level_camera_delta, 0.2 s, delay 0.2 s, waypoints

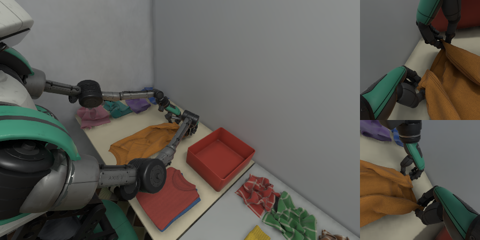R 83 655 684, 1 100 -1, 17 1 99, 0, tips 16 42 123, 21 57 125, 4 57 125, -13 52 122, -27 54 109. L 11 693 810, -4 100 -1, -99 -4 -13, 11, tips 16 -39 121, 21 -63 124, 4 -67 124, -13 -65 122, -28 -67 109. Base. Camera 707, 5 63 77, 100 -8 0

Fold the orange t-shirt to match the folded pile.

R500501499500500500499t501513495i499490496m500495498r500501500l500500500 L496504500500500502489t501491498i500507499m500506500r500505500l500504500 B500500500
